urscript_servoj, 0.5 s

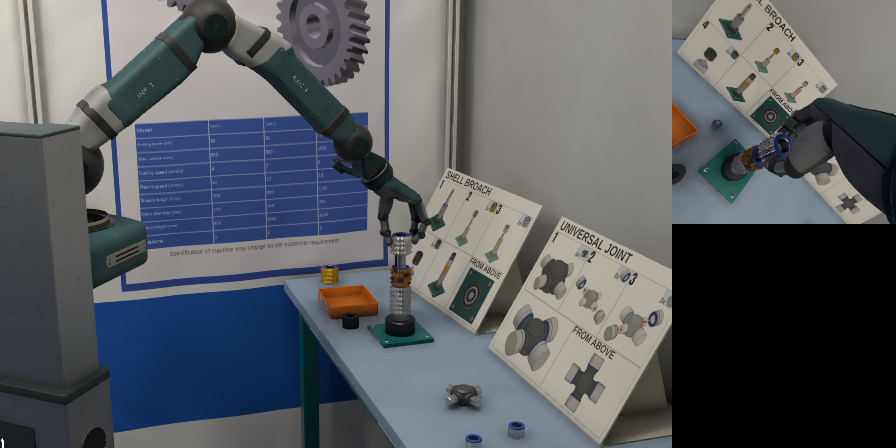R joints 44 42 94 7 -2, 532 -434 213, -1 -1 -100, 74 -68 0, 37, tips 16 21 124, 21 73 125, 4 72 125. Torso joints 741. Camera -1213 -1043 746, 89 38 -26, 39 -92 -1
servoj([0.7655, 0.7346, 1.6385, 0.1251, -0.0295])
rq_move(157)
set_thumb([0.016, 0.021, 0.124])
set_index([0.021, 0.073, 0.125])
set_middle([0.004, 0.072, 0.125])
set_torso([0.741])

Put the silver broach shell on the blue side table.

servoj([0.7998, 0.6429, 1.6486, 0.2062, -0.0267])
rq_move(196)
set_thumb([0.017, 0.041, 0.119])
set_index([0.020, 0.058, 0.122])
set_middle([0.005, 0.065, 0.123])
